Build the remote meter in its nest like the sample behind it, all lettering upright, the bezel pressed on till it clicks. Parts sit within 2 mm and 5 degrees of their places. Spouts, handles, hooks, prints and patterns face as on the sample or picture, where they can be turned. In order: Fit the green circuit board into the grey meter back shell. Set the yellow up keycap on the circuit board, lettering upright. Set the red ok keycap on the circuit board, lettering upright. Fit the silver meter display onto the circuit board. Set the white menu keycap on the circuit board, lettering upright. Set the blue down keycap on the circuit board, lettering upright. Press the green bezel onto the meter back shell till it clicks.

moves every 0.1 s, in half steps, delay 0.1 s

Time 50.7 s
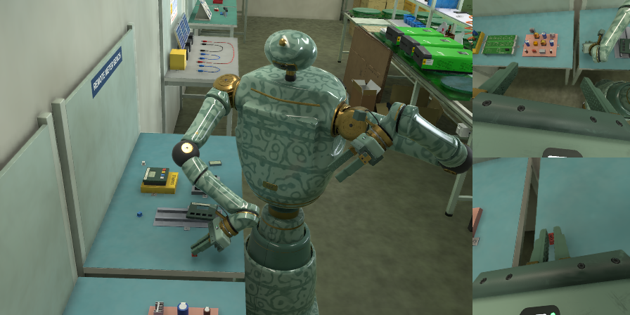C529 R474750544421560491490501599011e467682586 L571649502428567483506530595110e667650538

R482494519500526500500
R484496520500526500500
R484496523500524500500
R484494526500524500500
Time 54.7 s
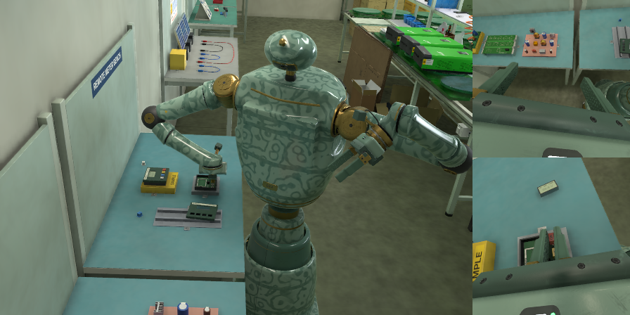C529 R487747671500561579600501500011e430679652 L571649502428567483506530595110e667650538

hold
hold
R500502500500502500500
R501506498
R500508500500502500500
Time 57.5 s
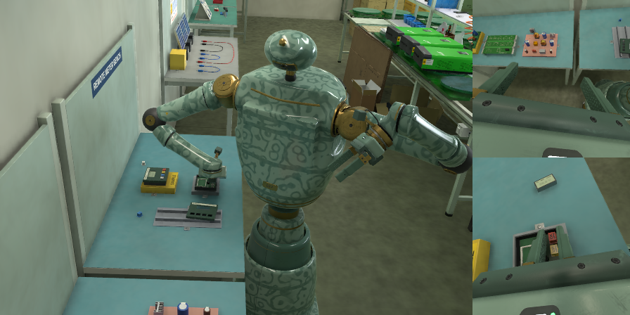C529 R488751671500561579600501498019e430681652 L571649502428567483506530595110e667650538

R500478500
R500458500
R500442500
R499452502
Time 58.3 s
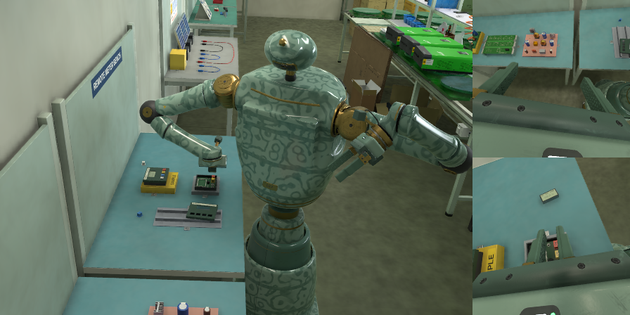C529 R487739671501561579600501498019e428674654 L571649502428567483506530595110e667650538

hold
B499500499
B492501493
B479503482
B464506470
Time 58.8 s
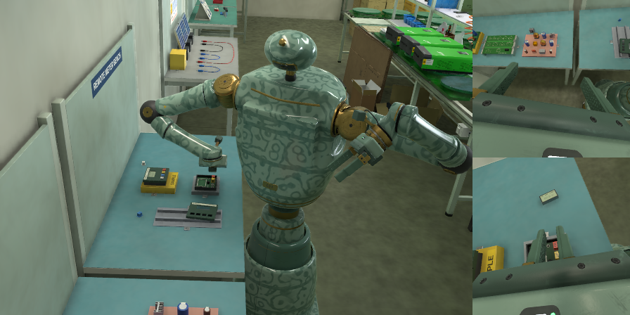C529 R489739673502561579600501497019e431674660 L570649503428567485507530595110e667650538

B452508461
B446509456
B445509454
B448509457
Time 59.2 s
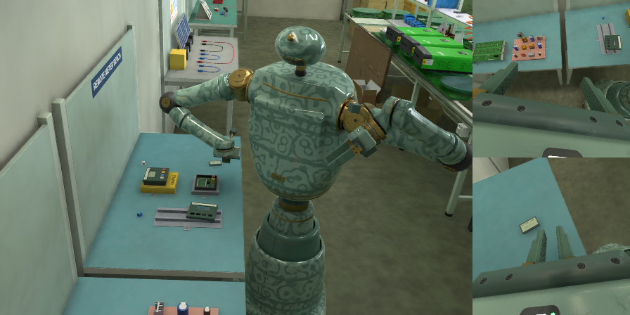C529 R510739698511561578599501485019e451674694 L570649520426567493519530593110e670650542

B455507463
B466505472
B481503484
hold
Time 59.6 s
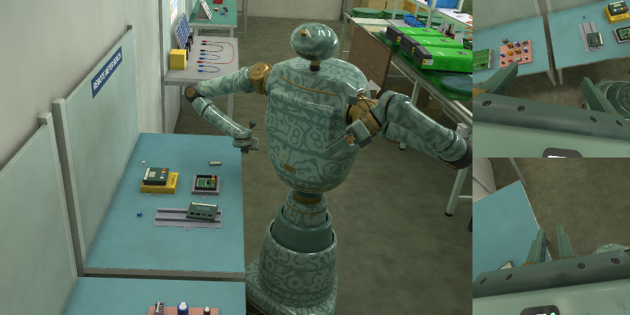C529 R529739717519562576597501475019e467674715 L571649534426567501528531591110e672650545

R497500495501500498500
R498500499
hold
hold
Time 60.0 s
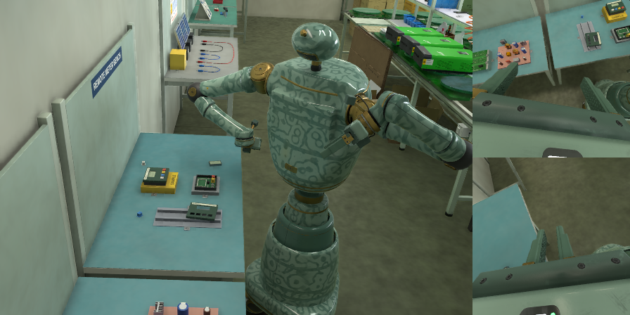C529 R529739717520561577597501474019e467674715 L570649533426567501529530591110e672650545

hold
hold
R494500498
R487502494500498500500
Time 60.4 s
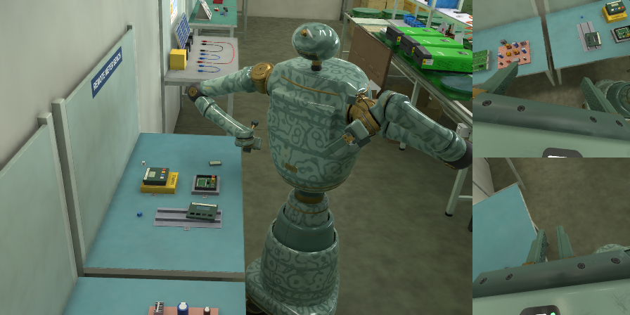C529 R529739717520561577597501475019e467674715 L570649533426567501528530591110e672650545

R466504485500492500500
R440506475500488500500
R417510466500484500500
R404514464500480500508
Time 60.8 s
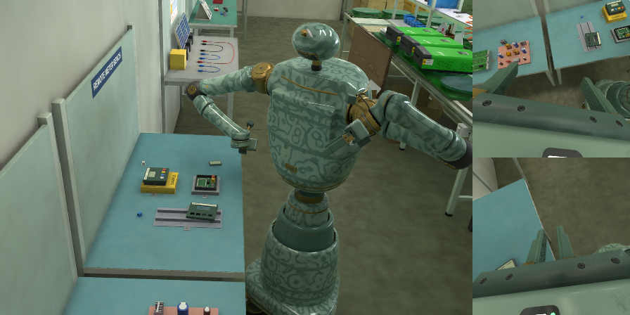C529 R519740713515561578598501481019e465670713 L570649533426567501528530591110e672650545

R405514468500476500500
R413514474500476500518
R427514485502476501500
R438514497502476501517
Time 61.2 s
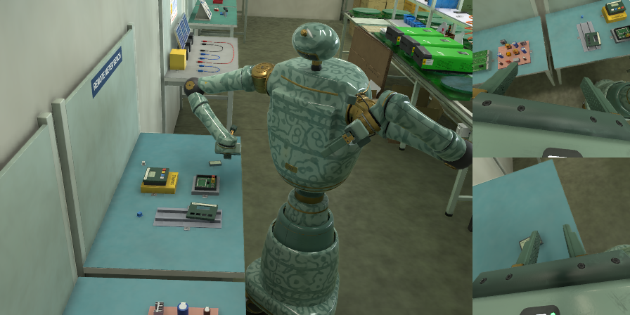C529 R499743706502561579600500497044e463668710 L570649533426567501528530591110e672650545

R453514508499476502500
R465514515499478502511
R477512520500480500500
R484510520500482500500
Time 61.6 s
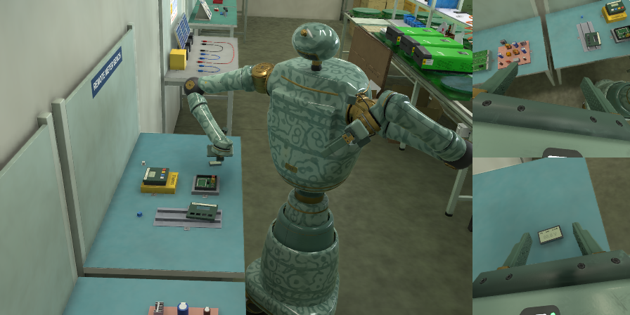C529 R489746708488560579599501515072e464668712 L570649533426567501528530591110e672650545

R490508515500488500500
R495506509500494500500
R499510504
R502514501
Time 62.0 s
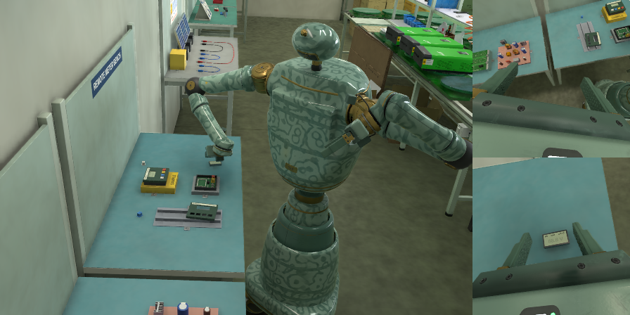C529 R487748711482560578598500522072e465669713 L570649533426567501528530591110e672650545

R500512500
R500508500
hold
hold
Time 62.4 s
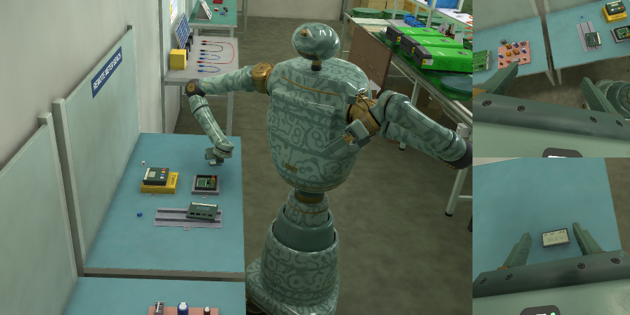C529 R487750711482560578598500522072e465670713 L570649533426567501528530591110e672650545

hold
R500502503
R500506503
R501514506
R501522508
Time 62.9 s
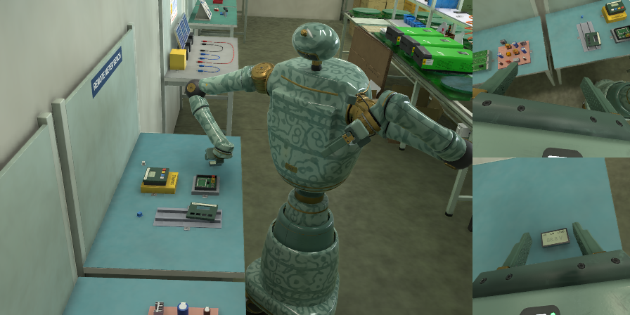C529 R487751711482560578598500522072e465671713 L570649533426567501528530591110e672650545

R500526510
R498524509499500502500
R501516506
R500508503
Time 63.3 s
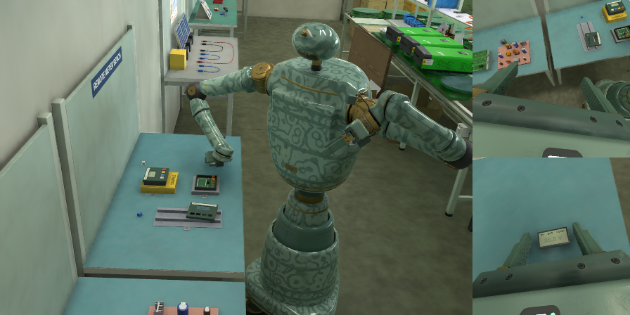C529 R487757713482560578598501522072e466674712 L570649533426567501528530591110e672650545

R502504501
hold
hold
R500498500500500500478
hold
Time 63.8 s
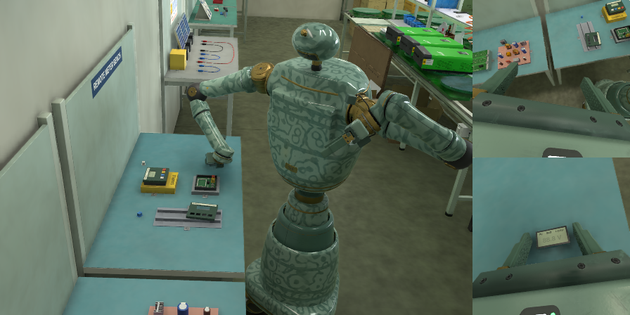C529 R487757714482560578598501522072e466674712 L570649533426567501528530591110e672650545

hold
R500500500500500500493
hold
hold
R499492502
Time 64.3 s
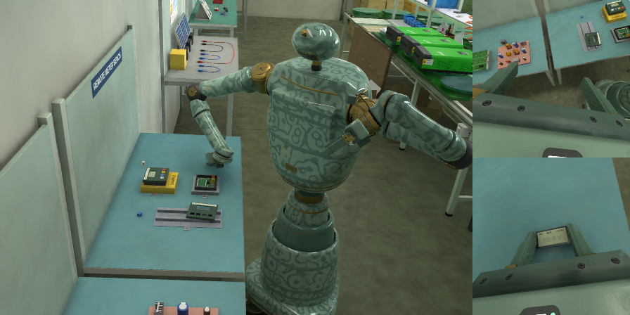C529 R487757714482560578598501522055e466674712 L570649533426567501528530591110e672650545

R500482500
R501462498500498500500
R498446496500496500500
R495450483500486500500
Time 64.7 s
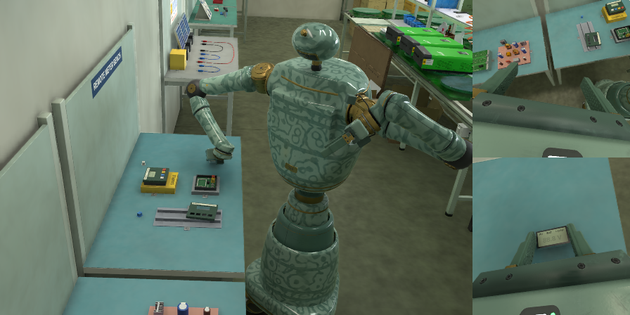C529 R487750713481561577597501524055e466669715 L570649533426567501528530591110e672650545

R493462471502476501500
R489478460502470501500
R488490452503466500500e492514453
R489496450500464500500e494516449
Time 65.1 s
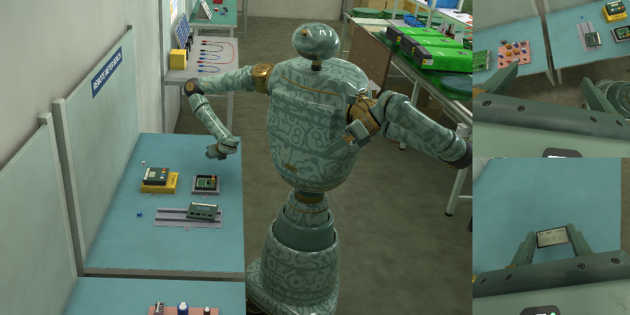C529 R485744705464560571590501544055e464669708 L570649533426567501528530591110e672650545

R488498452500464500500
R488498452500464500500
R488498452500464500500
R488496452500464500500
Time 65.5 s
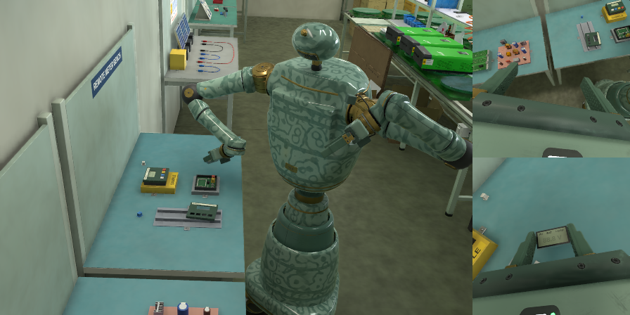C529 R482744694446560559574501567055e462671696 L570649533426567501528530591110e672650545

R488496452500464500500
R487496449500464500500
R489498450500464500500e503506474
R488498452500464500500
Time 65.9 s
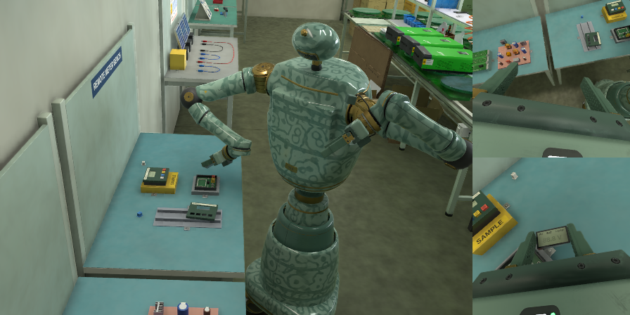C529 R479743683432560542553500585055e463672688 L570649533426567501528530591110e672650545

R489496453500464500500e501500480
R488496452500462500500e499496479
R488496452500464500500
R488498452500464500500
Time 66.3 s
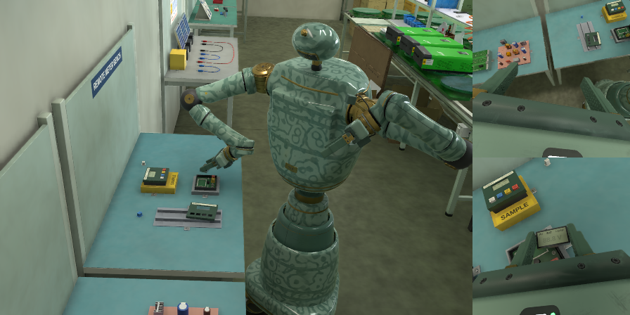C529 R476742672423560522528500596055e463672685 L570649533426567501528530591110e672650545

R489498453499464502500e503516538
R490498458499468502500e503512538
R490500464500474500500e502506527
R493514477498482499500e506512518
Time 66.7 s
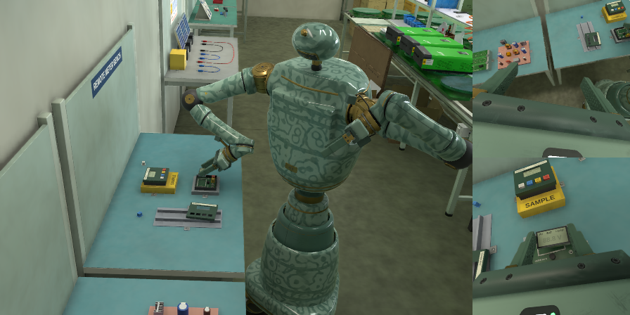C529 R474742662420560503504500600055e463674691 L570649533426567501528530591110e672650545

R499528492e507520513
R501526498e509520508
R502520501500500500500e506514505
Re503508503
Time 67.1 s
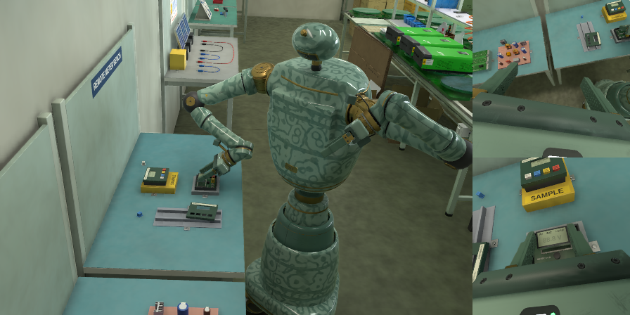C529 R474748661420560500501500600055e465678693 L570649533426567501528530591110e672650545

hold
hold
hold
R500502500
R500506500e505510509
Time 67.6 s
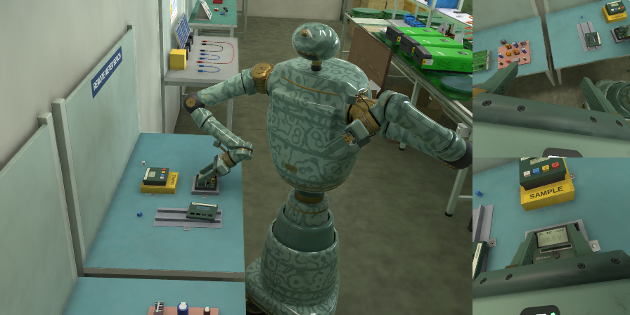C529 R474748661420560500501500600055e465679693 L570649533426567501528530591110e672650545

R502512501499500502500e507516513
R500516503e508514509
R500516500e506512505
R502514501e506510505
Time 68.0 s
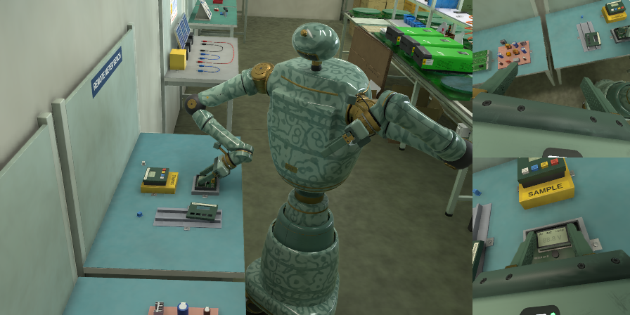C529 R474751661419559500501501600055e467682695 L570649533426567501528530591110e672650545

R502514501e506512505
R502516501e506510502
R502518501e504508498
R502520501e502506494
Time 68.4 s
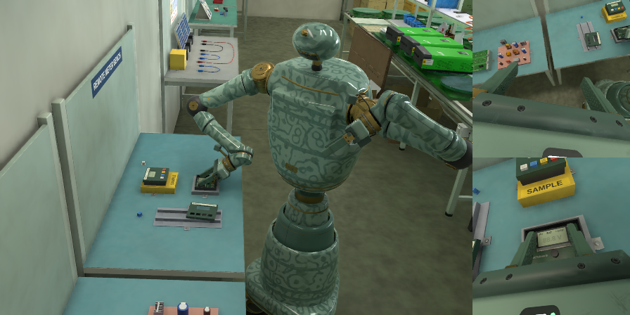C529 R474752661418558500501501600055e468684697 L571649534426567501528530591110e672650545

R502522501
R502520501
R502514501
R502508501
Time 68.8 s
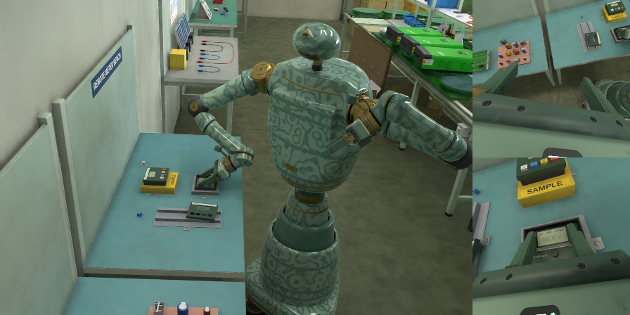C529 R474753661418557500501501600055e468685697 L571649533426567501528530591110e672650545

R502504501
R502498501
hold
R500498500
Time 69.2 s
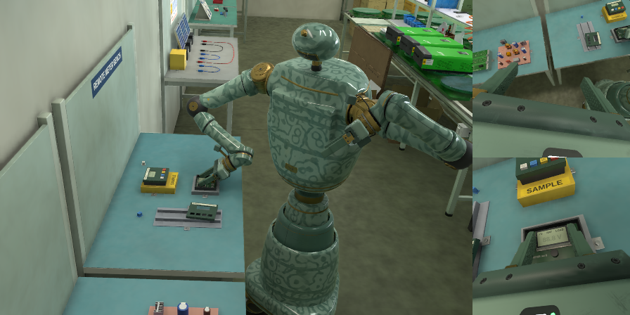C529 R474753661419559500501501600055e468684697 L570649533426567501528530591110e672650545

hold
hold
R500498500500500500510
R500500500500500500508
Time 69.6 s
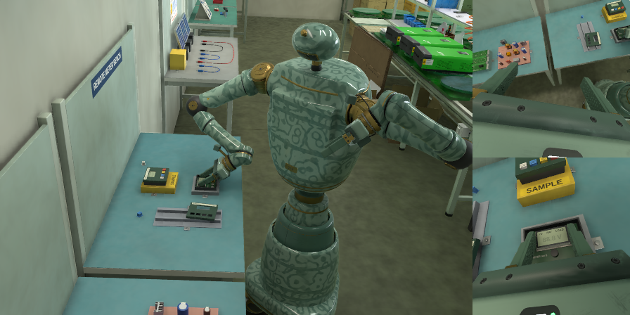C529 R474753661419559500501501600055e468683697 L570649533426567501528530591110e672650545

hold
R502500501
hold
hold
R500492500
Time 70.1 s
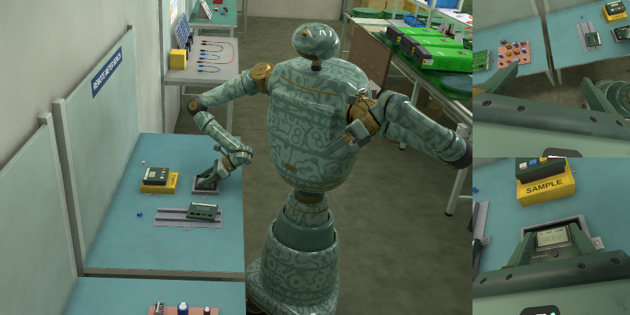C529 R474753661419559500501501600063e468683697 L570649533426567501528530591110e672650545

R500480500
R496460502500502500500
R492446507500506500500
R476450517500514500500
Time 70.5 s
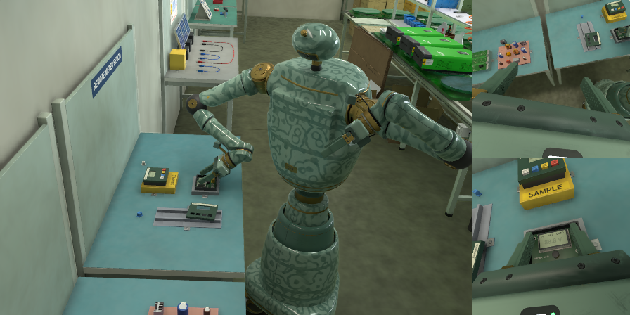C529 R473746661420560501502501600063e467681702 L570649533426567501528530591110e672650545

R459466526501522498493e487462528
R444482535500530497500e487456526
R437492540500536497478
R435496543500536497500
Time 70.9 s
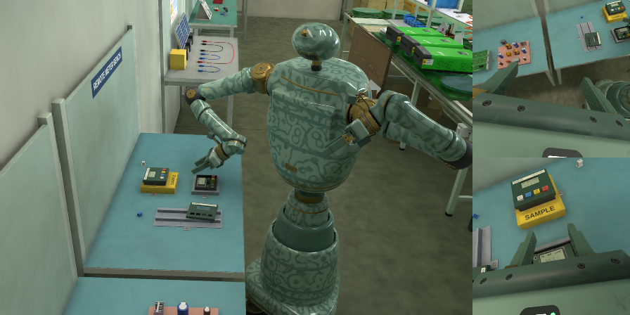C529 R464740668422561516521501598041e464672708 L570649533426567501528530591110e672650545

R435498543500536497489
R436498541498536499500
R436498541498536499500
R436498541500536497500
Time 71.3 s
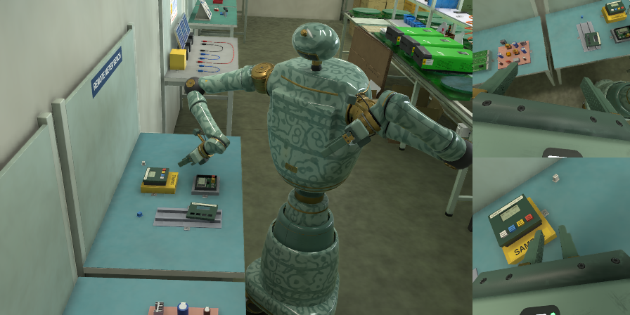C529 R449740677431563536547501588027e464666714 L570649533426567501528530591110e672650545

R436498541498536496500
R436498541497538497500
R436498541498536499500
R438498542498536499500
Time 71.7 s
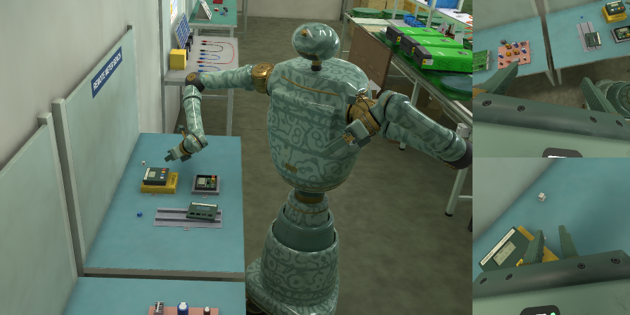C529 R435739686445565553570501571027e464663717 L570649533426567501528530591110e672650545

R438496542497536497500
R436496541497536497500e494490488
R437498540498536499500
R436498538497536500500
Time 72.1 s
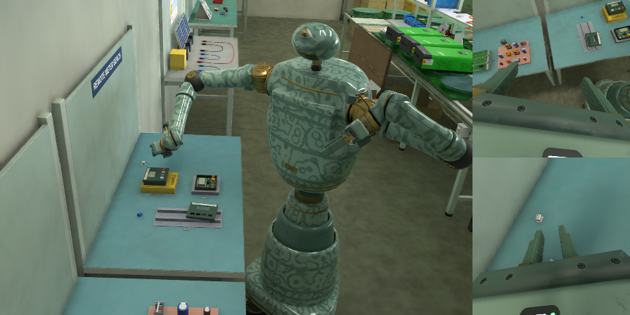C529 R420739695463567565587500549027e463662714 L570649533426567501528530591110e672650545

R439500538496534499500
R447508534497528500500
R460518527499522502500
R477532515500512500500
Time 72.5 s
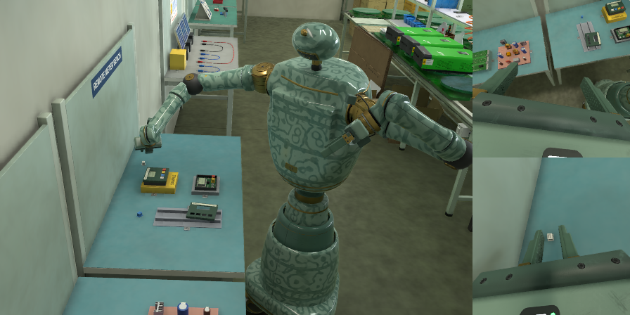C529 R408740704480568570596501526027e462665707 L570649533426567501528530591110e672650545

R491544505500504500500
R499536502
R501522498
hold
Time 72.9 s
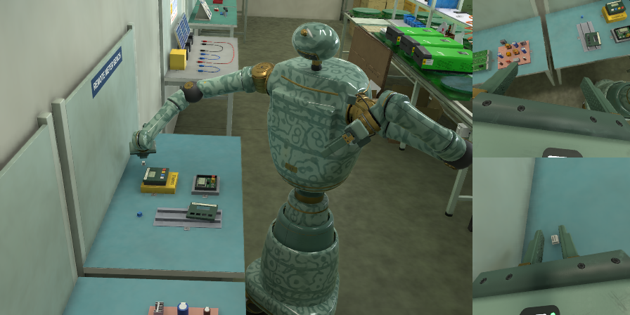C529 R406748705483568571597501522027e463670702 L570649533426567501528530591110e672650545

hold
hold
R500506503
R499512504
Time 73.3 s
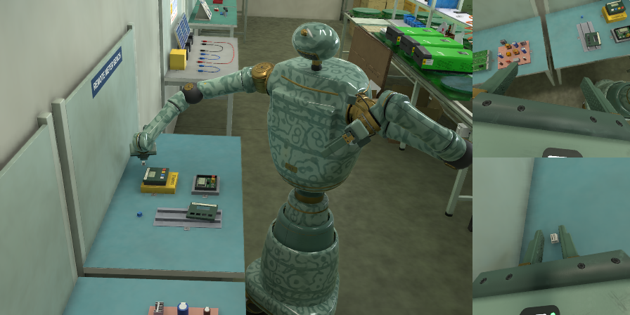C529 R406749705483568571597501523027e463671701 L570649533426567501528530591110e672650545

R499522507
R499530507
R499526504
R500516503
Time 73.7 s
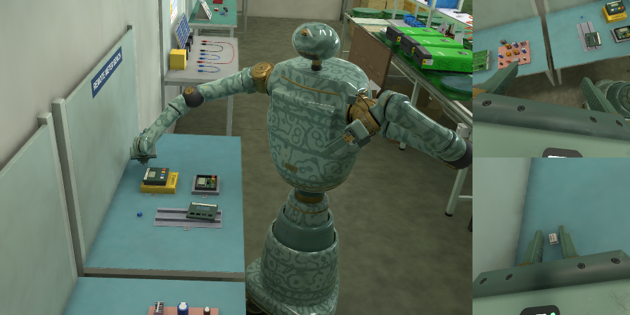C529 R405755706483568571597501523027e464675699 L570649533426567501528530591110e672650545

R500506500
hold
R502500501
R502500501500500500481
hold
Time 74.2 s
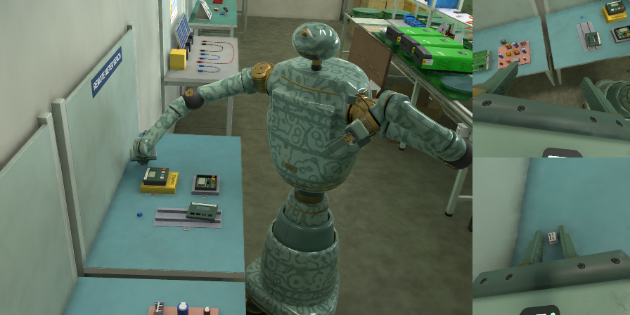C529 R405756706483568571597501523027e464675698 L570649533426567501528530591110e672650545

hold
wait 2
R499500502499500502497
R499500502499500502497
R500500500500500500497
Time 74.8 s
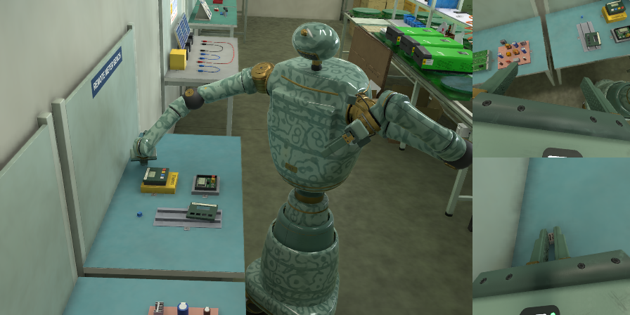C529 R405756706482568571597501523011e464675698 L570649533426567501528530591110e672650545

R500500500500500500497
R502498501500500500497
R502490501500500500497
R500480500500500500497
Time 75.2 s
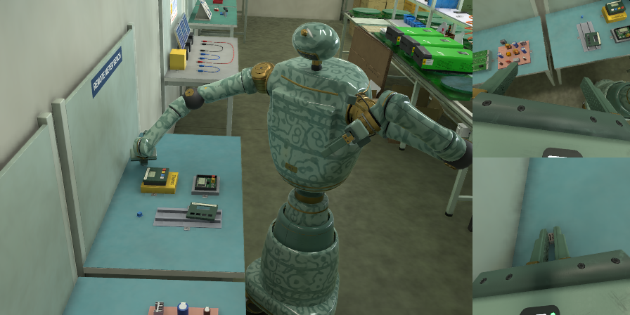C529 R405755706482568571597501523011e464675699 L570649533426567501528530591110e672650545

R501466498500498500497
R504456498500496500497
R513466493500488500497
R523482485500478500497
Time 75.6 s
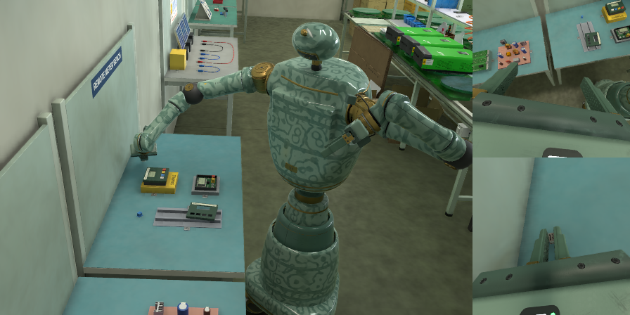C529 R406748706480568570597501526011e463669706 L570649533426567501528530591110e672650545

R531492481500470500504e501474540
R535496479501466498500
R536498478500464497500
R537498476498464499500
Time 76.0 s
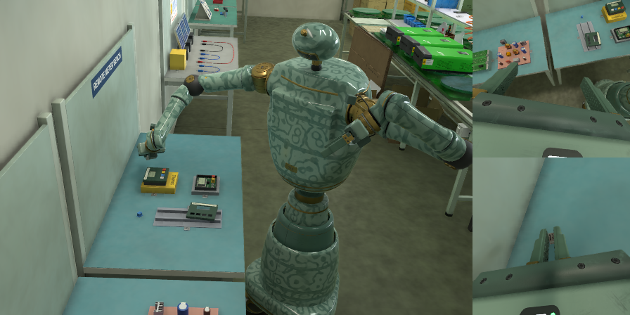C529 R413746701464568564588501548011e464664715 L570649533426567501528530591110e672650545

R537498476500464500500
R534496476500464500500
R534496476500464500500
R536498478500464500500
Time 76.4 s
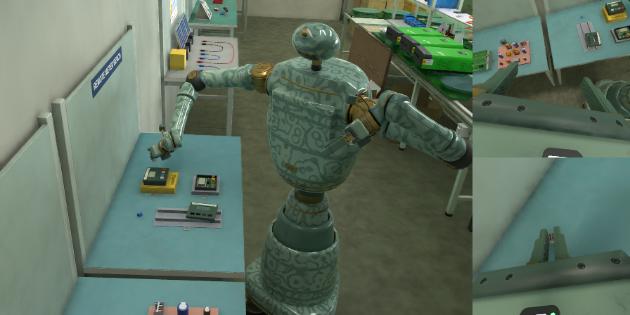C529 R421746696448568551571501570011e466662721 L570649533426567501528530591110e672650545

R536498478500464500500
R536498478500464500500
R536498478500464500500
R536498478501464498500
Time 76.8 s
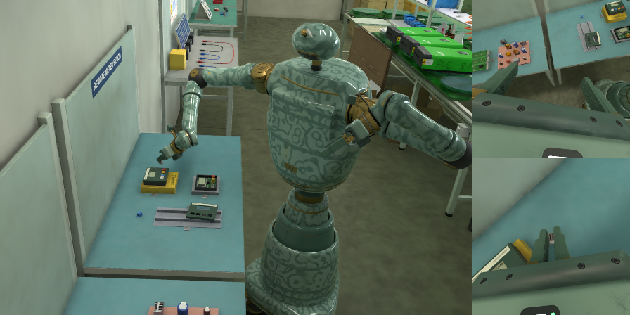C529 R429745690436568535549501587011e468661727 L570649533426567501528530591110e672650545

R536496478501464498500
R534496476498464499500
R534498476498464499500
R537498476500462500500
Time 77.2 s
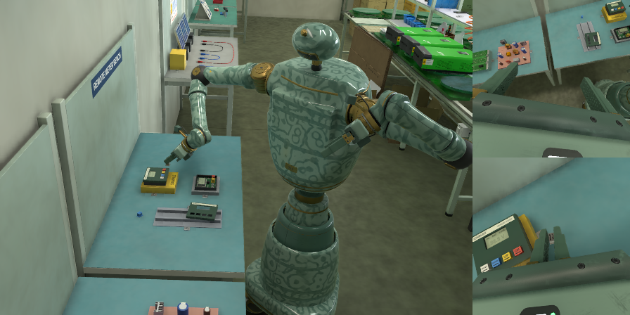C529 R437745685429569516523500597011e471660731 L570649533426567501528530591110e672650545

R536498478499462502500
R536498478500464500500
R534496476500464500500
R536496475498464499500
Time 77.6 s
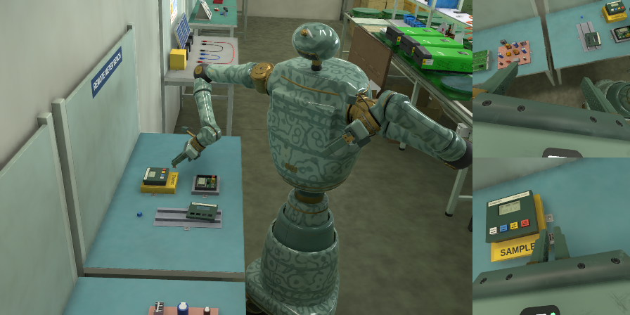C529 R445744680427568496495500600011e473659735 L570649533426567501528530591110e672650545

R536498478498464499500
R536498478500462500500
R536498475500462500500
R534496476500464500500
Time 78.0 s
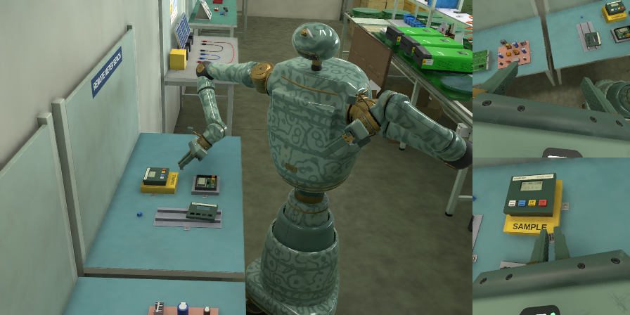C529 R453744674431569476467500594011e476657739 L570649533426567501528530591110e672650545

R537496476498464499500
R536498478498464499500
R534498476500464500500
R534496476500464500500
